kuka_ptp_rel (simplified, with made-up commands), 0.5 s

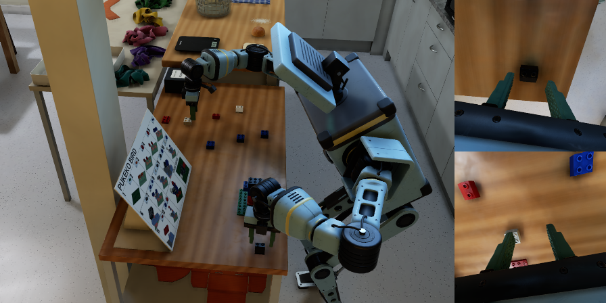R joints 124 54 -86 84 90 -96 -139, 576 -375 90, -1 -1 -100, 19 98 -1, 52. L joints 134 68 -104 127 91 -85 -51, 412 303 48, 0 0 -100, -94 33 0, 52. Torso joints 328. Base. Camera 656 1233 1164, -11 -77 -62, -99 13 1

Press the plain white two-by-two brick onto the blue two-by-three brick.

R: PTP_REL {A1 -4.42, A2 -0.21, A3 -0.08, A4 -10.01, A5 -2.58, A6 3.97, A7 -10.38}
L: PTP_REL {A1 -0.07, A2 -0.01, A3 -0.06, A4 0.05, A5 -0.08, A6 0.06, A7 0.07}
